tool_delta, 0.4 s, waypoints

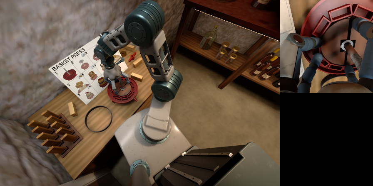R -158 658 431, 7 100 -6, 9 -7 -99, 82, tips 0 -24 158, 76 0 158, 0 76 157, -25 0 157. Base. Camera 738, 0 88 47, 100 0 0

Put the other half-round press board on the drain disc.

R503504502495505501501t500499500i500500500m500500500r501500501 B500500500
